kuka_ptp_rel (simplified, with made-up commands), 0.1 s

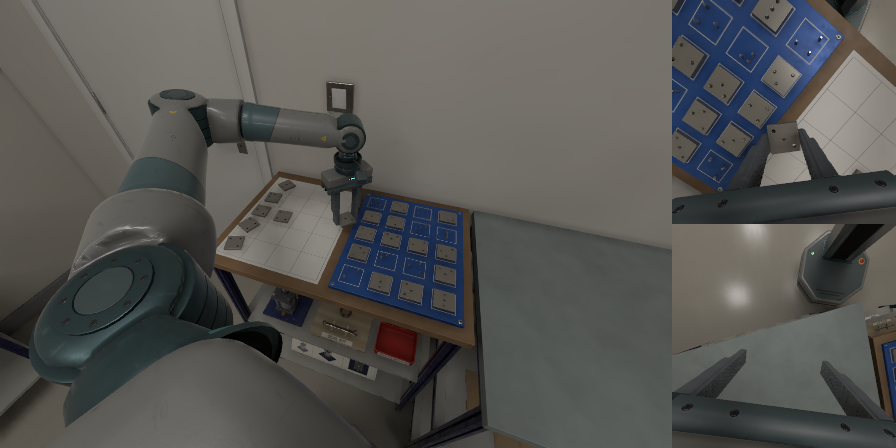R joints -31 135 29 114 123 -68 40, 519 -344 251, 0 0 -100, 0 100 0, 128. L joints 94 67 -102 111 -92 82 -66, 533 420 64, 0 1 -100, -94 33 0, 50. Torso joints 731. Base. Head 44 44. Camera 114 57 579, 51 49 -70, 69 -72 0

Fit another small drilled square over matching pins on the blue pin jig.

L: PTP_REL {A1 -0.37, A2 -3.05, A3 0.49, A4 -2.01, A5 0.14, A6 0.07, A7 4.79}
L: GRIP(40.3)
